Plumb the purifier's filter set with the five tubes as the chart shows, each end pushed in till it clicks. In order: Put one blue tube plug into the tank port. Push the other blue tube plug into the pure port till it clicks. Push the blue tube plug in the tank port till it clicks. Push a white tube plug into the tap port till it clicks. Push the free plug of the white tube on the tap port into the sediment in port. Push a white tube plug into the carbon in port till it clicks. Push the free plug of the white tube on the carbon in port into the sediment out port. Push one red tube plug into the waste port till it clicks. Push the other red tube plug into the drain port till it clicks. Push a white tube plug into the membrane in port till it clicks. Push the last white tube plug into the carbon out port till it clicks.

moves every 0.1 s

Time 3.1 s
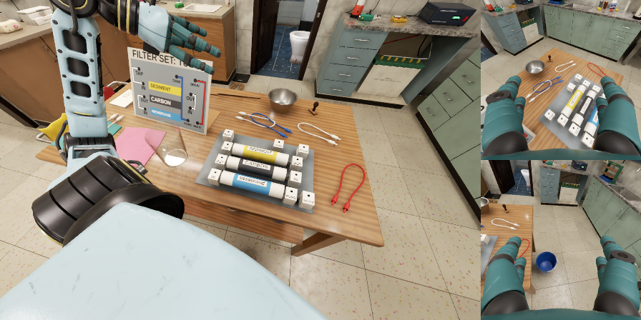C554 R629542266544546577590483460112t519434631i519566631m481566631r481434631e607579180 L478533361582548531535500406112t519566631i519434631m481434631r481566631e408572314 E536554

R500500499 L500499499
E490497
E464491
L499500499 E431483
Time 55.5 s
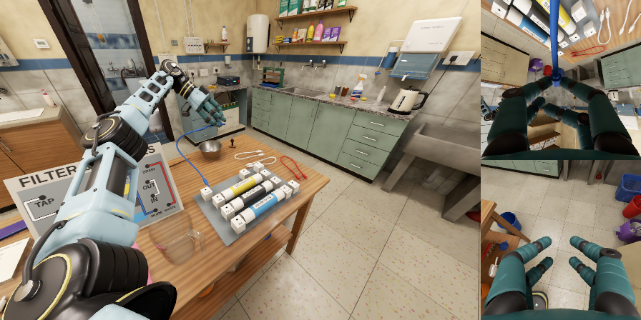C535 R649560271540574554581500441026t518479631i519521631m481521631r481480631e616570185 L480549398574567495506501600007t518505630i519481631m481467631r481483614e430538329 E537534

hold
hold
hold
hold
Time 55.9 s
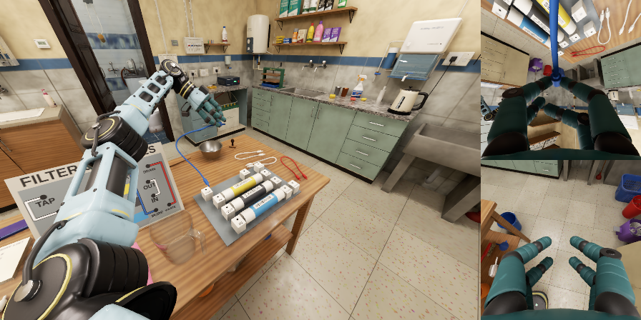C535 R649560271540574554581500441026t518479631i519521631m481521631r481480631e617570185 L480549398574567495506501600007t518505630i519481631m481467631r481483614e430538329 E537534

hold
L496501495505504504500
L494504493510509508500
L496509494516515513500
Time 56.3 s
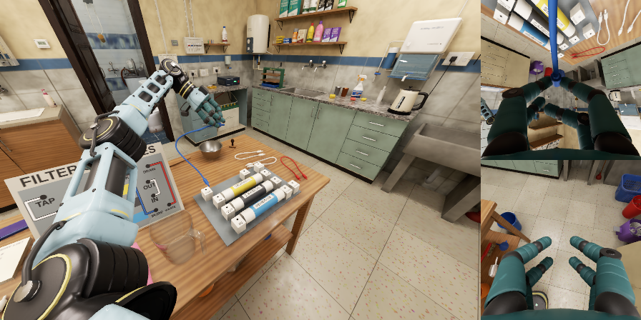C535 R649560271540574554581500441026t518479631i519521631m481521631r481480631e617570185 L479550397572570495510497599007t518505630i519481631m481467631r481483614e429538329 E537534

L501514497520519516500
L507519500523522519500
L511523503524523520500
L512525504524523520500
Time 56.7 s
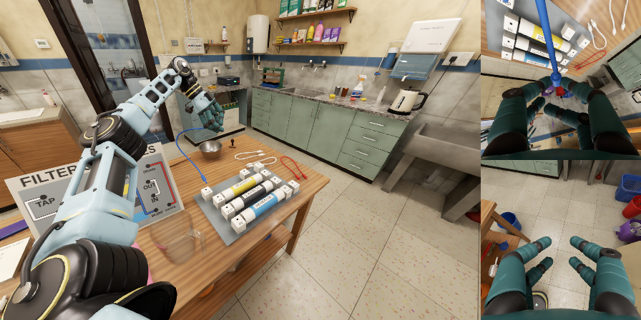C535 R649560271540574554581500441026t518479631i519521631m481521631r481480631e617570186 L481556398555583499535478591007t518505630i519481631m481467631r481483614e430537329 E537534

L512527505524522519500
L513528505525522519500
L514529506525523519500
L514531506525523519500
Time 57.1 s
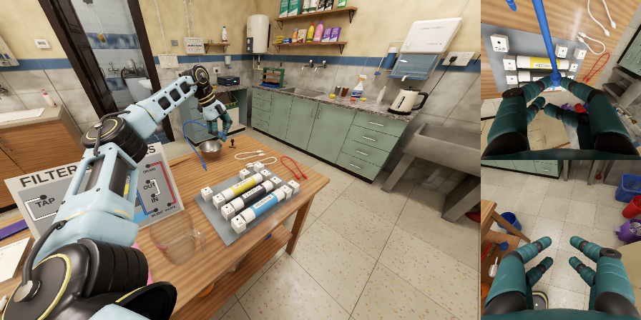C535 R649560271540574554581500441026t518479631i519521631m481521631r481480631e617570186 L484566400537592511563466570007t518505630i519481631m481467631r481483614e430539329 E537534

L515533506524523519500
L515535506524523519500
L516537507525522519500
L516539507525522519500
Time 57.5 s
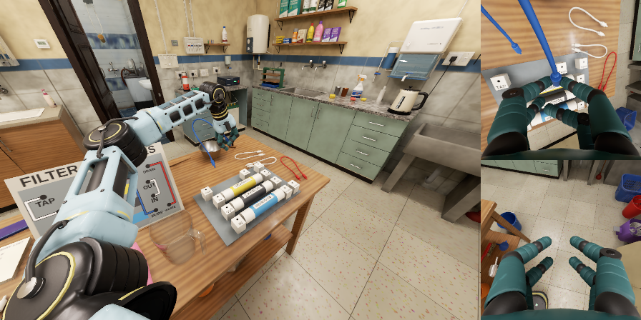C535 R649560271540574554581500441026t518479631i519521631m481521631r481480631e617570186 L489577403520593530586468541007t518505630i519481631m481467631r481483614e429541329 E537534

L517541507525523519500e500507501
L517545508525523519500
L519549509525523519500
L520554510524522518500
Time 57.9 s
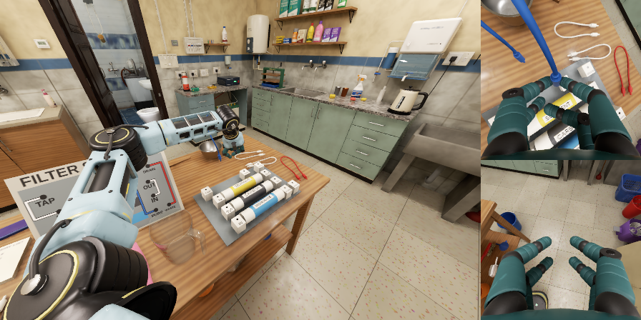C535 R649559271540574554581500441026t518479631i519521631m481521631r481480631e617570186 L495592407510585551598483509007t518505630i519481631m481467631r481483614e430544330 E537534

L521557510521520517500
L518552509516515512500
L515542508510509507500
L509526505
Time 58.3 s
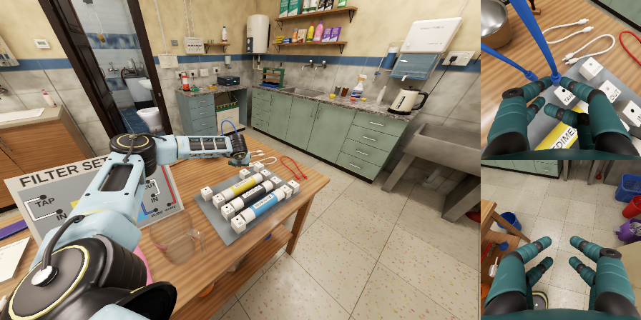C535 R649559271540574554581500441026t518479631i519521631m481521631r481480631e616570186 L501609411508575565599499488007t518505630i519481631m481467631r481483614e435549332 E537534

hold
L500504500
hold
hold
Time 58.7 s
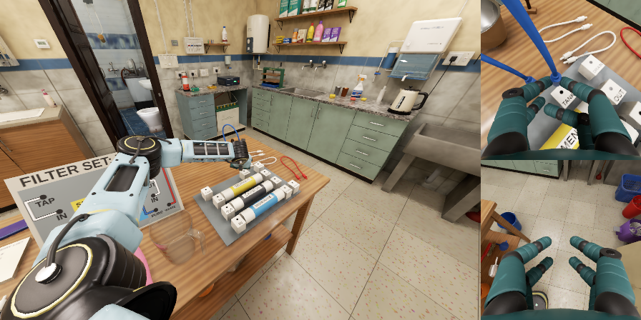C535 R649559271540574554581500441026t518479631i519521631m481521631r481480631e617570186 L502612412509574566599500487007t518505630i519481631m481467631r481483614e437550333 E537534

hold
hold
hold
L498498499
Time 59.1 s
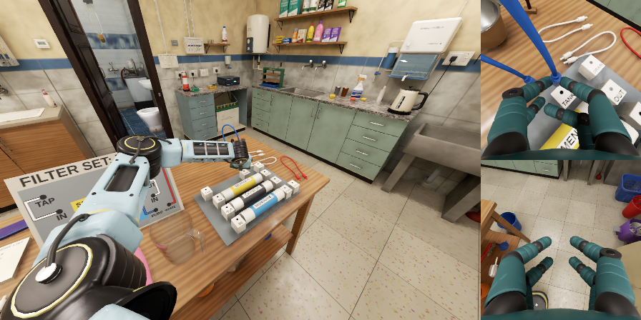C535 R649559271540574554581500441026t518479631i519521631m481521631r481480631e617570186 L502612412509574566599500487007t518505630i519481631m481467631r481483614e437550333 E537534

L497498500
hold
hold
L499499499
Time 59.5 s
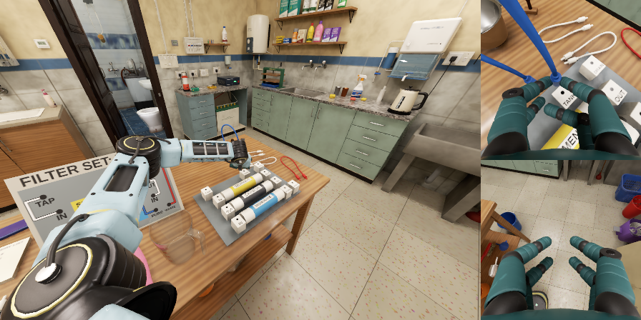C535 R649559271540574554581500441026t518479631i519521631m481521631r481480631e617570186 L502612412509574566599500487007t518505630i519481631m481467631r481483614e436550333 E537534

hold
hold
hold
hold
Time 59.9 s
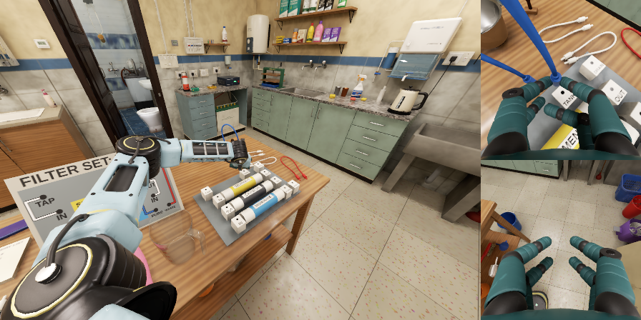C535 R649559271540574554581500441026t518479631i519521631m481521631r481480631e617570186 L502612412509574566599500488007t518505630i519481631m481467631r481483614e436550333 E537534

hold
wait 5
L500500499
L501502498501500500500
L502504496
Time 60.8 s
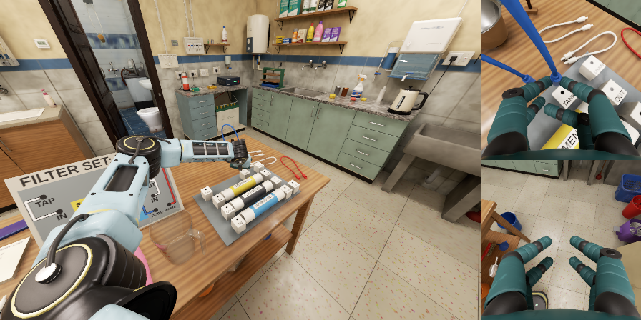C535 R649559271540574554581500441026t518479631i519521631m481521631r481480631e617570186 L502612412508574567599500488007t518505630i519481631m481467631r481483614e436550333 E537534

L502505495
L502506495501500501500
L502506496
L502506496502500500500
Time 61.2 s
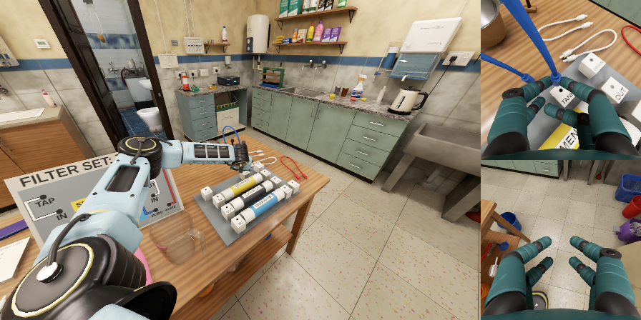C535 R649559271540574554581500441026t518479631i519521631m481521631r481480631e617570186 L503614411508574567599501488007t518505630i519481631m481467631r481483614e437551333 E537534

L502505496
L502505496
L502505496501500500500
L502506496
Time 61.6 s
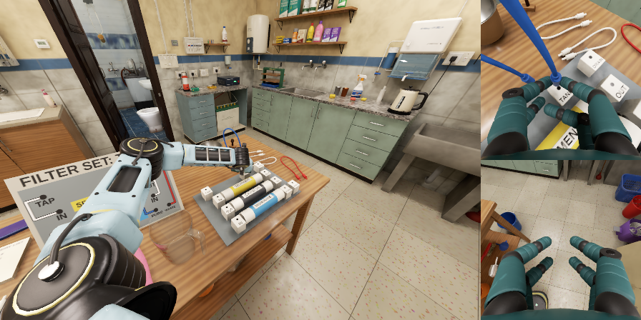C535 R649559271540574554581500441026t518479631i519521631m481521631r481480631e617570186 L504616410508573568599500488007t518505630i519481631m481467631r481483614e437552333 E537534

L501506496
L500506497
L500507499
L500507500e506500502
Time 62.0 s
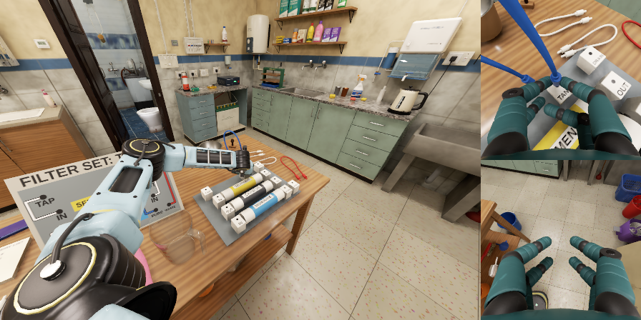C535 R649559271540574554581500441026t518479631i519521631m481521631r481480631e617570186 L504619409508572569599501488007t518505630i519481631m481467631r481483614e438553333 E537534

L499507500
L499506500
L499506499
L500506499
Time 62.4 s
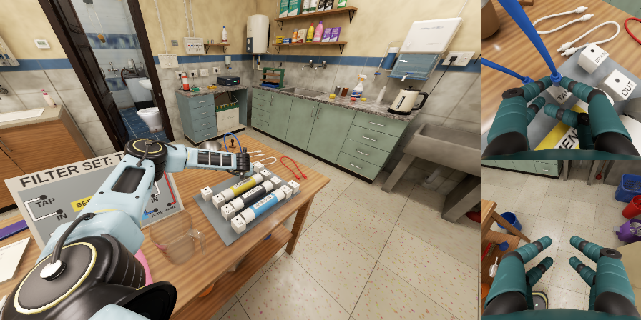C535 R649560271540574554581500441026t518479631i519521631m481521631r481480631e616570185 L504621409508572569599501488007t518505630i519481631m481467631r481483614e439553334 E537534

L500506499
L500507499
L499508500
L499509500
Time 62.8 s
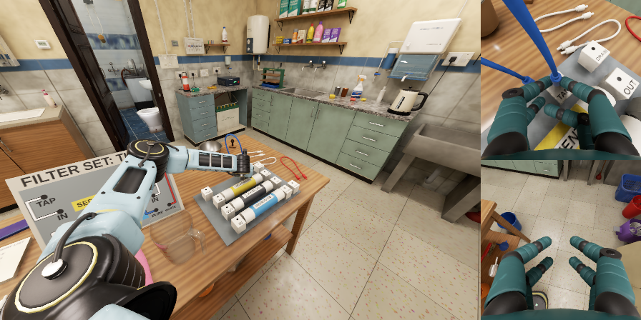C535 R649560271540574554581500441026t518479631i519521631m481521631r481480631e617570186 L504623410508572569599501488007t518505630i519481631m481467631r481483614e440554334 E537534

L499508500
L499509499
L499510500m500496500r500498495
L499512500
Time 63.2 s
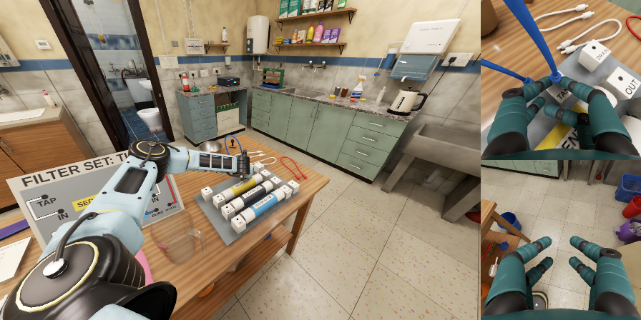C534 R649560272540574554581500441026t518479631i519521631m481521631r481480631e617570187 L504624410508572569599500488007t518505630i519481631m481466631r481483613e440554335 E537534

L499514500
L499501501500500500500
hold
L499501501500501501500
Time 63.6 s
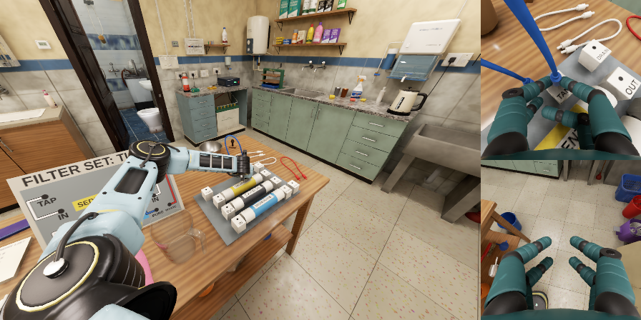C535 R649560272540574554581500441026t518479631i519521631m481521631r481480631e617570187 L504624410508572569599500488007t518505630i519481631m481463631r481481609e440554335 E537534

hold
hold
hold
hold
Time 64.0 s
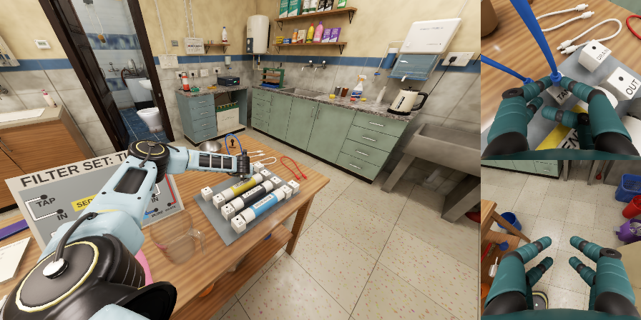C535 R649560271540574554581500441026t518479631i519521631m481521631r481480631e617570186 L504624410508572569599501488007t518505630i519481631m481463631r481481609e440554334 E537534

hold
L499502499
L499504499
L499506499
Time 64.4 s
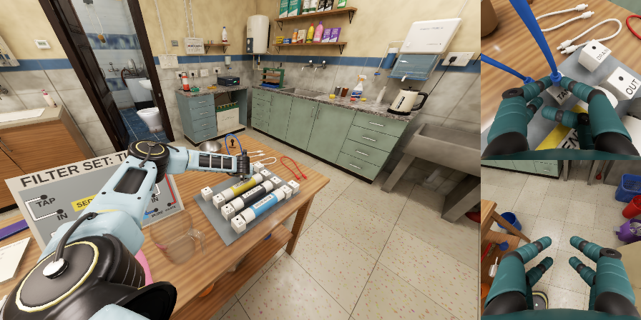C535 R649560271540574554581500441026t518479631i519521631m481521631r481480631e617570186 L504624410508572569599501487007t518505630i519481631m481463631r481481609e440554334 E537534

L499508499
L499510499r500500499
L499512499
L499514499
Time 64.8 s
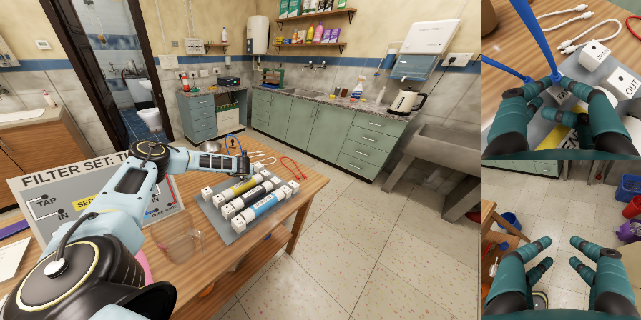C534 R649560272540574554581500441026t518479631i519521631m481521631r481480631e617570187 L504624410508571570599500488007t518505630i519481631m481463631r481481608e440555335 E537534

L499516499
L499501501500500500500
hold
L499501501500500501500
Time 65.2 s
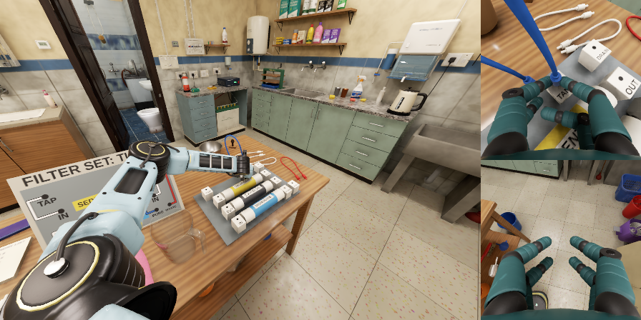C535 R649560272540574554581500441026t518479631i519521631m481521631r481480631e617570187 L504624410508572569599500488007t518505630i519481631m481463631r481480607e440555335 E537534

Lr500500499
Lr500500498
hold
hold
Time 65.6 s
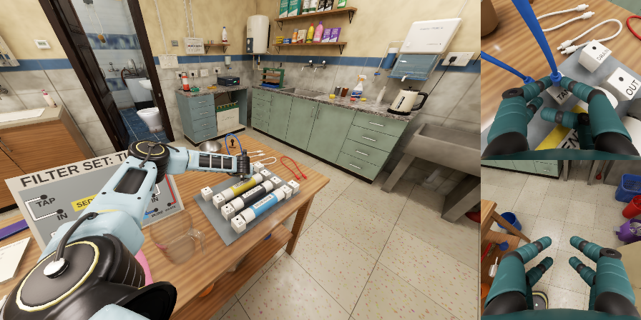C535 R649560271540574554581500441026t518479631i519521631m481521631r481480631e617570186 L504624410508571570599501488007t518505630i519481631m481463631r481480606e440555334 E537534

hold
hold
L499501499499501500500
L499499499
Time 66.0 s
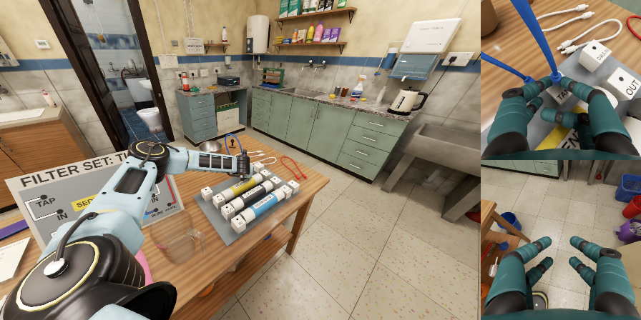C535 R649560271540574554581500441026t518479631i519521631m481521631r481480631e617570186 L504624410508572569599501488007t518505630i519481631m481463631r481481605e440555334 E537534

L499498499
L499497500
hold
hold
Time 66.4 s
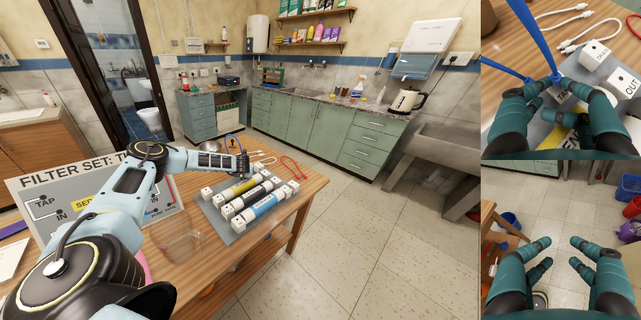C535 R649560271540574554581500441026t518479631i519521631m481521631r481480631e616570185 L504623409508572569599501487007t518505630i519481631m481463631r481481605e439554334 E537534

hold
hold
hold
hold
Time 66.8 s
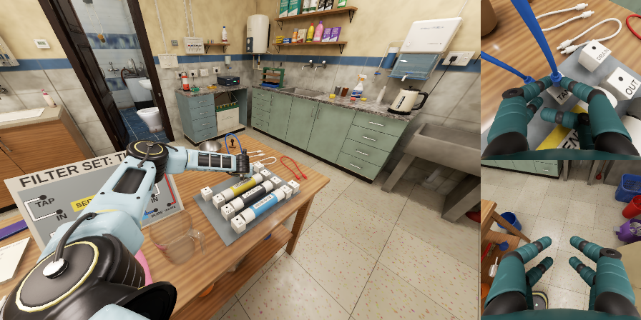C535 R649560271540574554581500441026t518479631i519521631m481521631r481480631e616570185 L504623409508572569599501487007t518505630i519482631m481463631r481481605e439554333 E537534

hold
hold
Lt500489494i500527487
Lt500513500i500491500
Lt500510498i500490500
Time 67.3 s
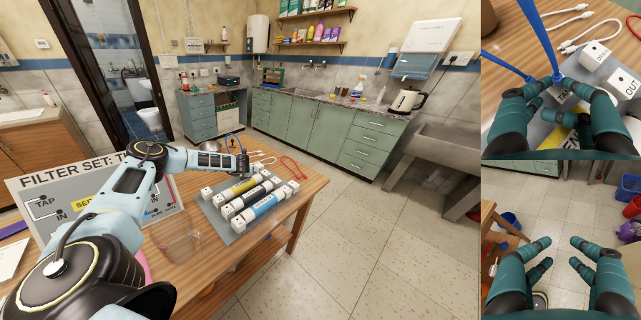C535 R649560271540574554581500441026t518479631i519521631m481521631r481480631e617570185 L504623409508572569599501487015t518511630i519480631m481463631r481481605e439554334 E537534

Lt500509497
Lt500514500i500495500
Lt500510502i500501500
Lt501506503i500503500
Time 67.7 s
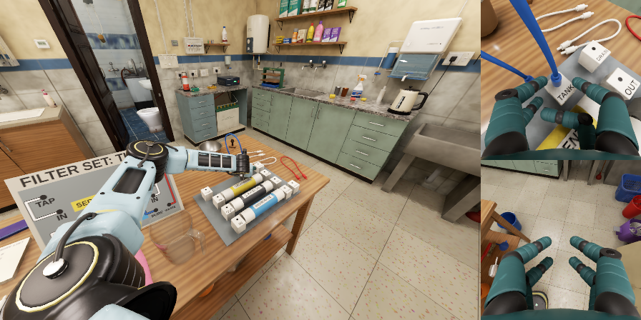C535 R649560271540574554581500441026t518479631i519521631m481521631r481480631e616570185 L504623410508572569599501487035t518524630i519474631m481463631r481481605e439554334 E537534

Lt501500502
hold
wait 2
L497489487500501500500t500496500i500504501m500506500r500519518
L492480477500504500500m500512500r500540526
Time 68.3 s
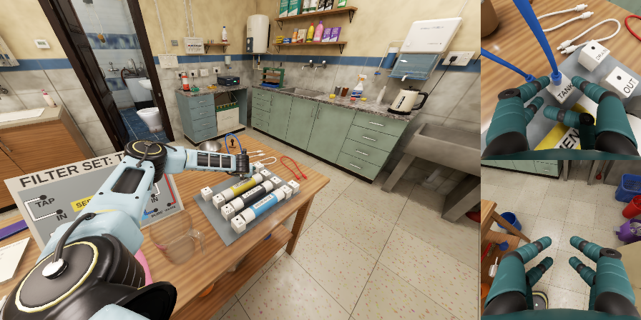C535 R649560271540574554581500441026t518479631i519521631m481521631r481480631e616570185 L504621407509572569599501486028t519522631i519477631m481466631r481489615e438554333 E537534

L479478475499514501500i500504500m500512500
L467484482498524501500m500512500
L459492492497532502500
L457497501496536501500r500504501
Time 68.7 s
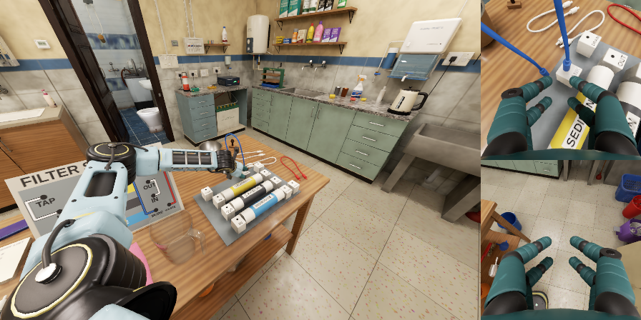C535 R649560271540574554581500441026t518479631i519521631m481521631r481480631e617570186 L494617402525574562592502461024t519520631i519480631m481479631r481519631e423552327 E537534

L461502511496538501500
L466504518497537500500
L473503521499532499500
L479502519500525499500
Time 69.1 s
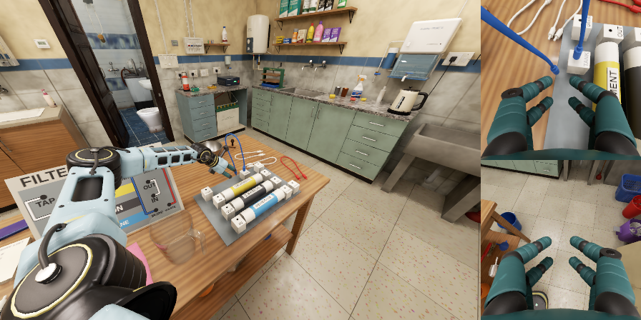C535 R649560271540574554581500441026t518479631i519521631m481521631r481480631e617570186 L484619407546577545570500428023t519520631i519480631m481480631r481520631e416553323 E537534

L487500512501516499500
hold
hold
hold
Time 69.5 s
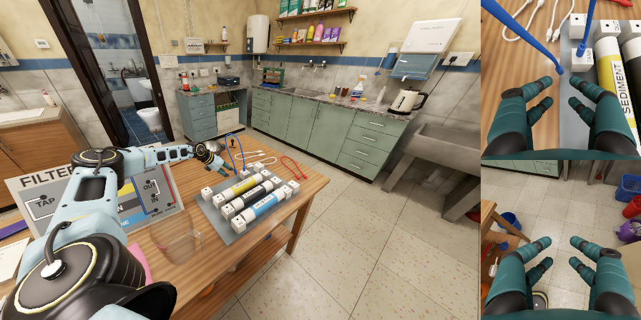C535 R649560271540574554581500441026t518479631i519521631m481521631r481480631e617570186 L482619409551576540562500421023t519520631i519480631m481480631r481520631e417554323 E537534

hold
L500499499
L503504502499498501500
L508512508498494502500
L512519513497492503500e527500516
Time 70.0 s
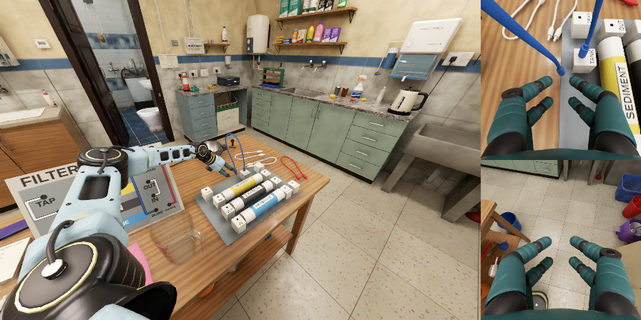C535 R649560271540574554581500441026t518479631i519521631m481521631r481480631e617570186 L483621411548578541565500424023t519520631i519480631m481480631r481520631e419554325 E537534

L514523514498493502500
L513521513499495502500
L510517509
L507511505
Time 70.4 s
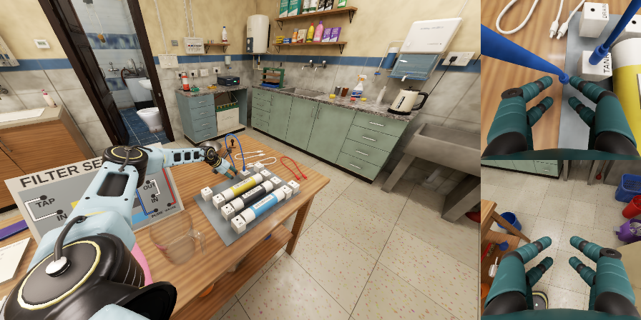C535 R649560271540574554581500441026t518479631i519521631m481521631r481480631e616570185 L487628415544579542569500427023t519520631i519480631m481480631r481520631e427556329 E537534

L504506502
hold
hold
hold
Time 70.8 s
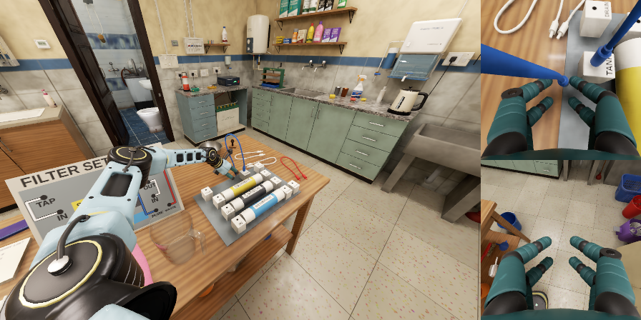C535 R649560271540574554581500441026t518479631i519521631m481521631r481480631e617570185 L487630416544579542569500427023t519520631i519480631m481480631r481520631e429556330 E537534

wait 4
L499500499
L498500498
hold
hold
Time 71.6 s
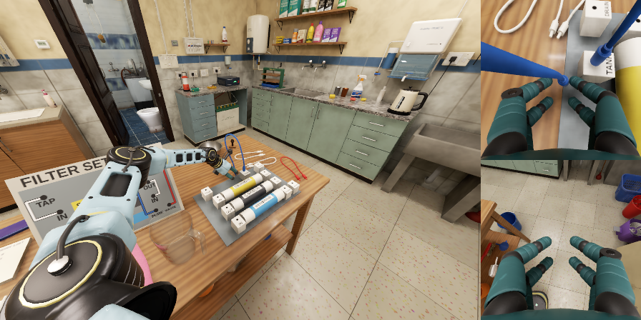C535 R649560271540574554581500441026t518479631i519521631m481521631r481480631e616570185 L487630415544579542569500427023t519520631i519480631m481480631r481520631e428556330 E537534

hold
hold
Lt500494500i500505500m500505500r500496500
hold
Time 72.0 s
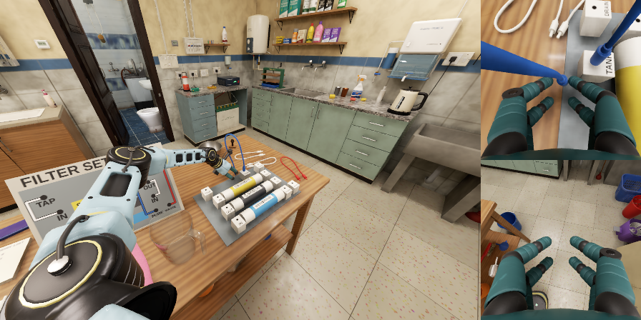C535 R649560271540574554581500441026t518479631i519521631m481521631r481480631e617570186 L487629415544579542569500427018t519517631i519482631m481482631r481519631e428556330 E537534

Lt500494500i500505500m500505500r500495500
Lt500494500i500505500m500505500r500495500
Lt500496500i500502500m500505500r500495500
Lt500500499i500500499m500505500r500495500
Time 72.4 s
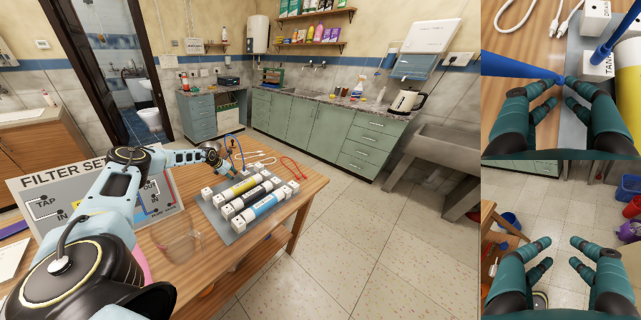C535 R649560271540574554581500441026t518479631i519521631m481521631r481480631e617570186 L487629415544579542569500427012t519512632i519484632m481488631r481514631e428556330 E537534

Li500500499m500505500r500495500
Lm500505500r500495500
Lm500505500r500495500
Lm500505500r500495500
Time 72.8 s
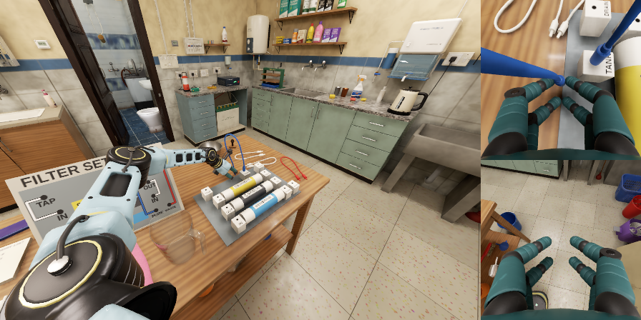C535 R649560271540574554581500441026t518479631i519521631m481521631r481480631e617570186 L487629415544579542569500427014t519514631i519484631m481494631r481510631e428556330 E537534

Lm500503500r500495500
Lt500496499i500507498m500507497r500493497
Lt500485493i500523489m500522486r500478487
Lt500476487i500535479m500534474r500466475
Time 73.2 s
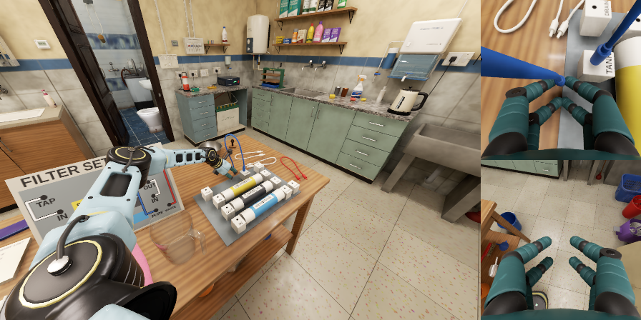C535 R649560271540574554581500441026t518479631i519521631m481521631r481480631e617570186 L487630415544579542569500427009t519512630i519486630m481496630r481506630e428556330 E537534

Lt500475484i500537475m500536470r500464471
Lt500475486r500465472
Lt500478488i500534478m500533474r500467475
Lt500484492i500527485m500526482r500474483
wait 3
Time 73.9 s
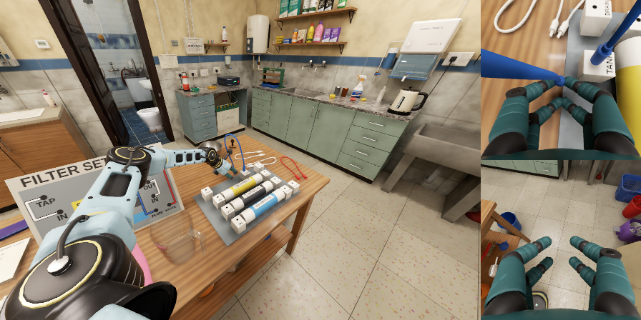C535 R649560271540574554581500441026t518479631i519521631m481521631r481480631e617570185 L487630415544579542569500427008t519511629i519486630m481496630r481506630e428556330 E537534

L500484499
L499468498
L497452492500497499500t500486494i500524488m500524485r500477486
L495447484501493499500t500489495i500520491m500519488r500481489
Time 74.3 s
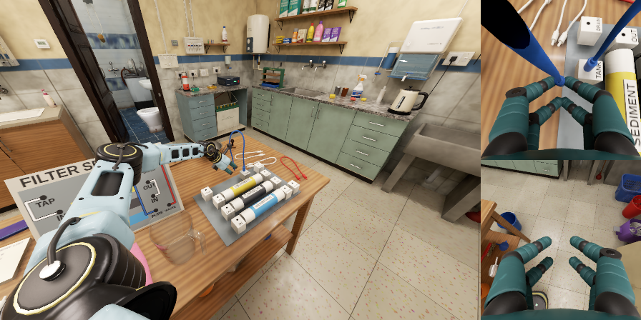C535 R649560271540574554581500441026t518479631i519521631m481521631r481480631e617570185 L487619414544579543570500429009t519511630i519486630m481496630r481506630e425553328 E537534

L497452470501487499500t500486493i500523488m500523485r500477486
L501463457501482499500t500483492i500527485m500527482r500474483
L511475448502479499500t500480490i500531482m500530478r500470480
L520484445503478499500t500478488i500534479m500533475r500467476
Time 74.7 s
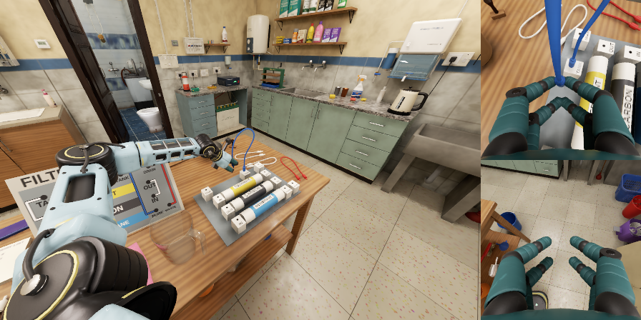C535 R649560271540574554581500441026t518479631i519521631m481521631r481480631e617570186 L488608401535578552583501444008t519511630i519487630m481496630r481506630e414550322 E537534

L527491444503480498500t500476486i500536475m500535471r500465472
L532495445502483498500
L537499449502486498500e518492512
L542501454501487499500e530488520
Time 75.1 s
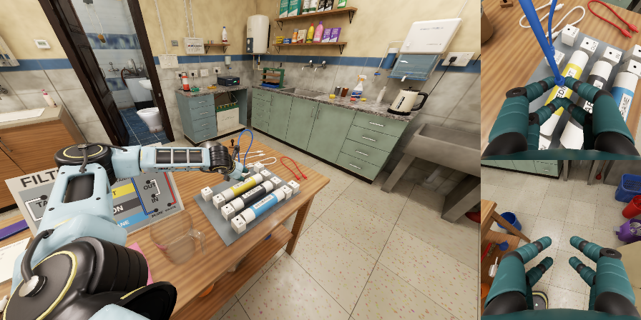C535 R649560271540574554581500441026t518479631i519521631m481521631r481480631e617570186 L499607384525576560592500461008t519511629i519487630m481497630r481506630e414549322 E537534

L549503461501488499500e544485526
L553504469501489499500e558485528
L558505478501490499500
L560505486501491500500
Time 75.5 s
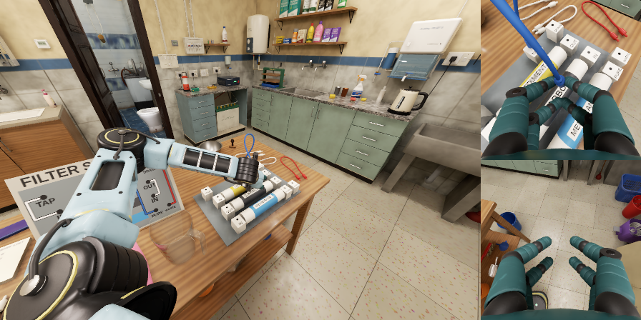C535 R649560271540574554581500441026t518479631i519521631m481521631r481480631e617570186 L516608375517575563596500473008t519511629i519487630m481497630r481506630e431544331 E537534

L561505494501492499500
L561506501501492499500
L560507509501492499500
L557508514501493499500
